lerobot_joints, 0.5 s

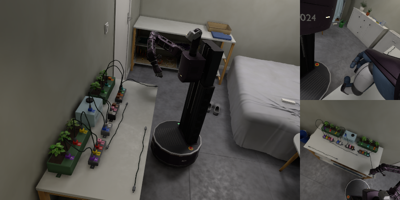R joints 114 48 -115 131 132 -48 -33, 283 -47 153, -26 -5 -96, -18 98 0, 14, tips 14 21 90, 15 58 91, 5 37 63, -8 34 55, -18 33 50. Torso joints 576. Base. Camera 858 1567 1075, -25 -78 -57, -97 22 12
{"j1.pos": 113.7, "j2.pos": 47.8, "j3.pos": -114.9, "j4.pos": 131.4, "j5.pos": 131.7, "j6.pos": -47.8, "j7.pos": -33.3, "grip.pos": 17, "thumb_x.pos": 14.4, "thumb_y.pos": 20.9, "thumb_z.pos": 90.2, "index_x.pos": 14.5, "index_y.pos": 58.1, "index_z.pos": 91.3, "middle_x.pos": 5.0, "middle_y.pos": 36.7, "middle_z.pos": 62.5, "ring_x.pos": -8.2, "ring_y.pos": 33.6, "ring_z.pos": 55.4, "little_x.pos": -17.9, "little_y.pos": 32.8, "little_z.pos": 49.9, "t1.pos": 576.2, "forward.pos": 0.0, "left.pos": 0.0, "turn_left.pos": 0.0}

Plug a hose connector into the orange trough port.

{"j1.pos": 111.1, "j2.pos": 51.0, "j3.pos": -119.6, "j4.pos": 131.1, "j5.pos": 128.6, "j6.pos": -47.0, "j7.pos": -38.5, "grip.pos": 18, "thumb_x.pos": 14.4, "thumb_y.pos": 20.8, "thumb_z.pos": 90.2, "index_x.pos": 14.5, "index_y.pos": 58.0, "index_z.pos": 91.3, "middle_x.pos": 4.9, "middle_y.pos": 36.7, "middle_z.pos": 62.6, "ring_x.pos": -8.2, "ring_y.pos": 34.0, "ring_z.pos": 55.2, "little_x.pos": -17.3, "little_y.pos": 32.9, "little_z.pos": 49.2, "t1.pos": 575.9, "forward.pos": 0.0, "left.pos": 0.2, "turn_left.pos": 0.0}
